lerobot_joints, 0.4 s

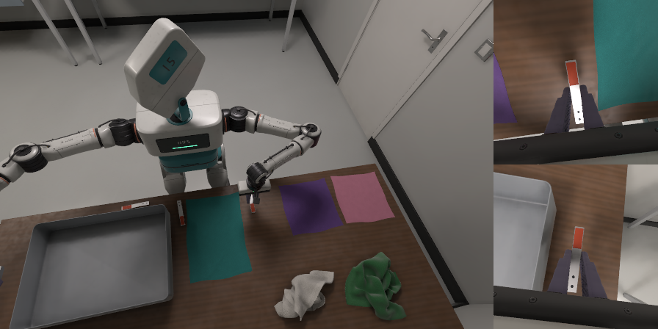R joints 118 72 -116 45 108 -75 -29, 517 -688 919, 42 0 -91, 0 -100 0, 18. L joints 98 65 -90 129 97 -93 63, 346 252 853, 0 0 -100, -2 -100 0, 18. Torso joints 247. Base. Camera 748 82 1888, -49 16 -86, 20 98 6
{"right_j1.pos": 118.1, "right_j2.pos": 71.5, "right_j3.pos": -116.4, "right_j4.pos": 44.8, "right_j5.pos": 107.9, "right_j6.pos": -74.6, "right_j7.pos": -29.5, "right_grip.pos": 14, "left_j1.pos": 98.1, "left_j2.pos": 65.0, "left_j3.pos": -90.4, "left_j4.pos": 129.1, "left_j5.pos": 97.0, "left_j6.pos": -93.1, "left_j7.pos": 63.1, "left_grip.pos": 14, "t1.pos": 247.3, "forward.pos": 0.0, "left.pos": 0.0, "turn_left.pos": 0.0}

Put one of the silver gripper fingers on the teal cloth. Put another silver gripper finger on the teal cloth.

{"right_j1.pos": 121.0, "right_j2.pos": 72.0, "right_j3.pos": -115.4, "right_j4.pos": 46.4, "right_j5.pos": 105.7, "right_j6.pos": -77.4, "right_j7.pos": -28.9, "right_grip.pos": 7, "left_j1.pos": 98.0, "left_j2.pos": 60.4, "left_j3.pos": -89.1, "left_j4.pos": 128.2, "left_j5.pos": 97.9, "left_j6.pos": -93.7, "left_j7.pos": 54.2, "left_grip.pos": 7, "t1.pos": 247.4, "forward.pos": -0.1, "left.pos": 0.0, "turn_left.pos": 0.0}
